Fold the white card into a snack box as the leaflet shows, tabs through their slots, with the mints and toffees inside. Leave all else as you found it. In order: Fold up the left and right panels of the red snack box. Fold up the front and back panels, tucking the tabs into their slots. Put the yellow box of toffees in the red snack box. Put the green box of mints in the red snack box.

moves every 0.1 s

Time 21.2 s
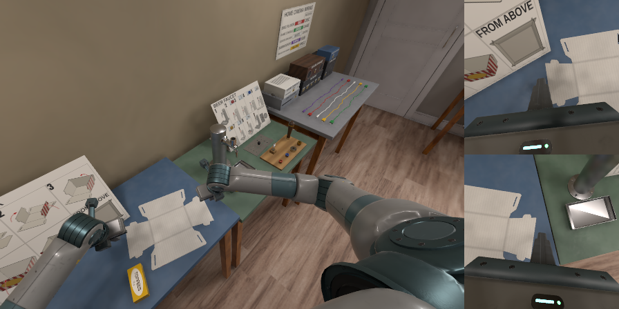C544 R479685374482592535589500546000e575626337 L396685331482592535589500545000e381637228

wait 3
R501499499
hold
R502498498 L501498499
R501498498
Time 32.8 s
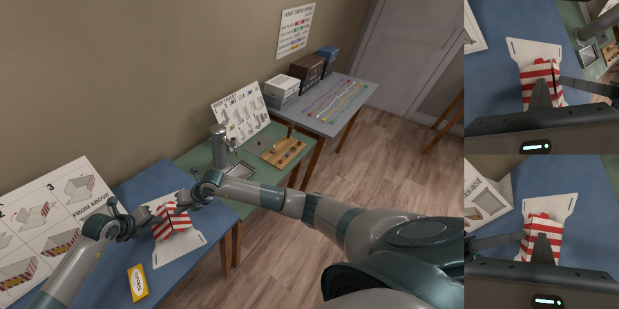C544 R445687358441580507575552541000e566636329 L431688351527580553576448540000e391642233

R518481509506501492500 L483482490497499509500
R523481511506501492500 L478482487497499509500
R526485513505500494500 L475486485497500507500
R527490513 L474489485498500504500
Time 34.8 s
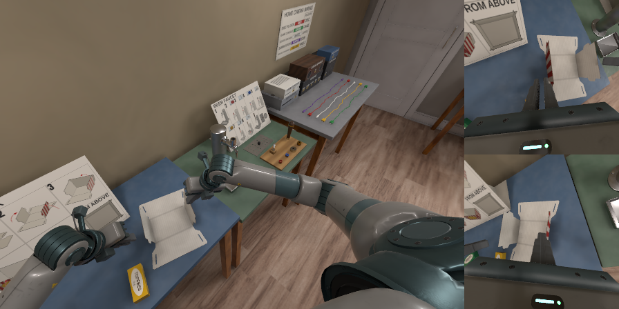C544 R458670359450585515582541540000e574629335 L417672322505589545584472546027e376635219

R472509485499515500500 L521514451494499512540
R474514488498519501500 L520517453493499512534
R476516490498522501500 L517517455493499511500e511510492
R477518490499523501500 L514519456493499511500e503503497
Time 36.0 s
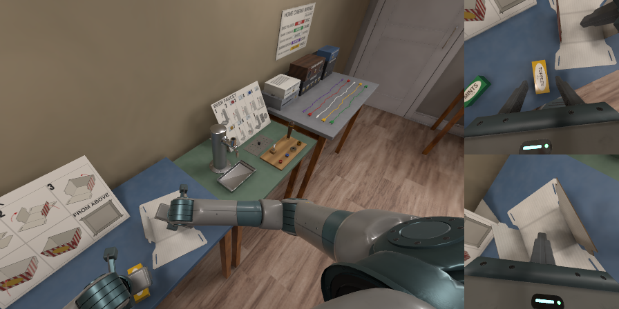C544 R439693351462585535590543493000e550639327 L427683294481593532586500550074e378637217

R501515499e500495507
R501508499e500497504
Re499498502
R501502499500500500500
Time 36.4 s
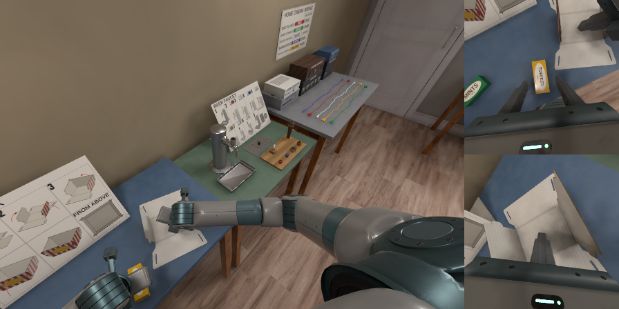C544 R439696351461585535590544493000e550637329 L427683295481593532586500550074e378637217

L500500500
hold
L500501500
L499510502e495496503
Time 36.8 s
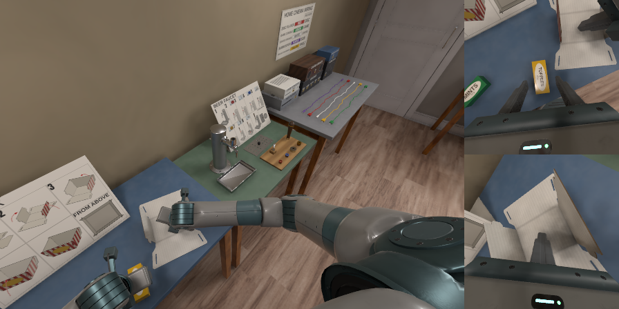C544 R439696351461585535590544493000e550638329 L427683295481593532586500550074e378637217

L497519504e491492505
L495524506e489490507
L495523506e491490507
L495521506e493492507
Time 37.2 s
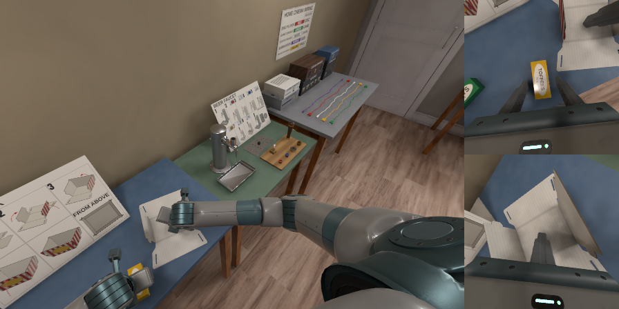C544 R439696351461585535590544493000e550638329 L425691297481593532586500550074e375634219

L496518506e495493507
L498512504e497495505
hold
L500501500
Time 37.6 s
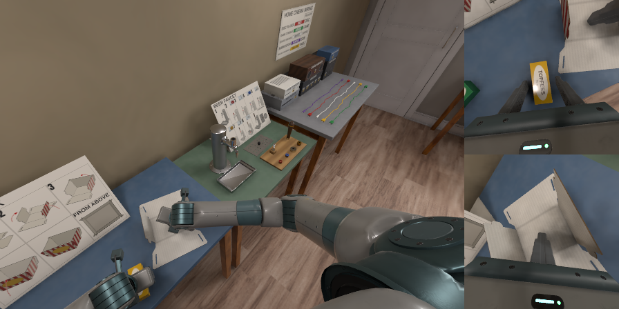C544 R439696351461585535590544493000e550638329 L424696298481593532586500550074e374633220

L501500499500500500460
L501500499500500500460
L501499499500500500460
L501499500500500500490
L501499500500500500490
L501499500500500500490
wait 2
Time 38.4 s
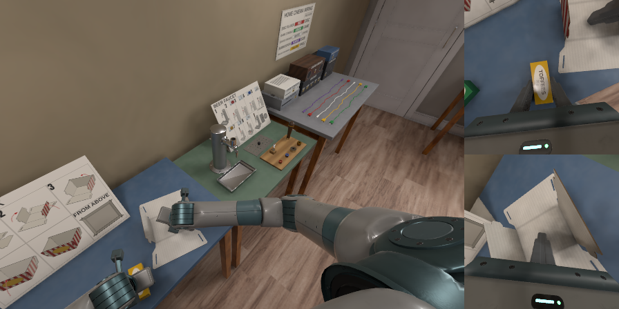C544 R439696351461585535590544493000e550638329 L424696298481593532586500550043e374633220

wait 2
L499486502
L496474508500501500500
L488466522500503500500
L481466536500505500500
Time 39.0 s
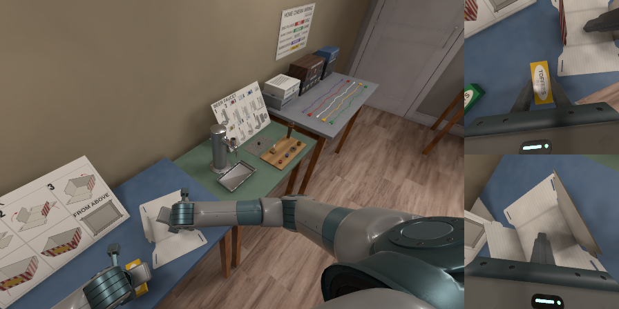C544 R439696351461585536590544493000e550638329 L422689301482593533587500549043e372630223

L475468546500506500500
L474469551500507500500e486473532
L476470553500507500500e488473534
L479471555501507500500e492474535
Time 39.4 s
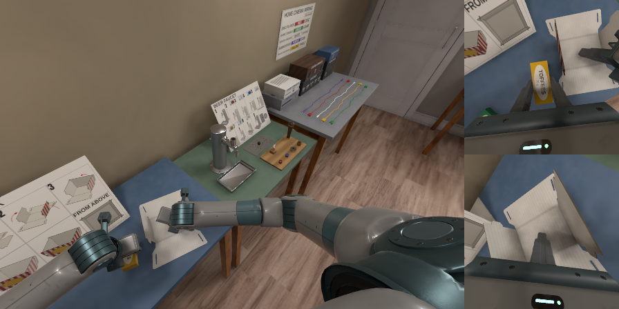C544 R439696351461585535590544493000e550638329 L414679319484593533591500542043e367621234

L482473557501507500500
L485475558501507500500
L491477559501507500500
L494479561501507500500
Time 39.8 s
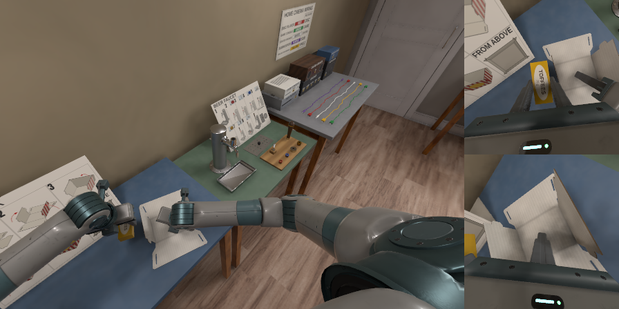C544 R439696351461585535590544493000e550638329 L408670339488593535594500534043e367614247

L498483562501507501500
L501487561500507501500
L504494558501507500500
L505501555501507500500
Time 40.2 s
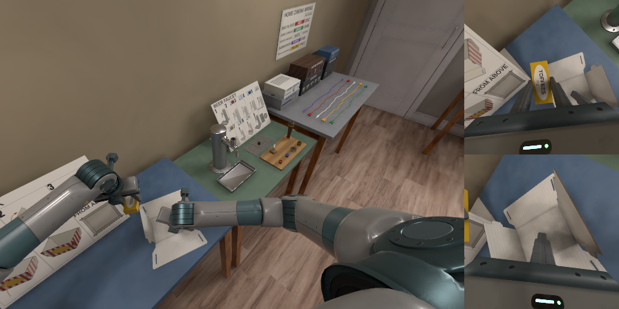C544 R439696351461585535590544493000e550638328 L407666358490593535596500527043e374608262

L506510551501506500500
L506516548501506501500
L508525543501506501500
L509531540501506501500
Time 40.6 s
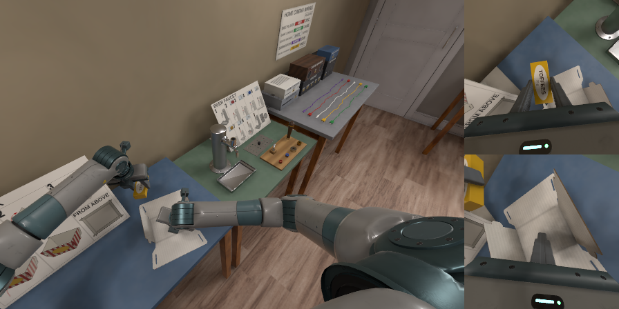C544 R439696351461585535590544493000e550638328 L410671379493593536598500518043e384606274

L511536538501506500500
L511537537501506500500
L510536534501505501500
L509534531501505501500
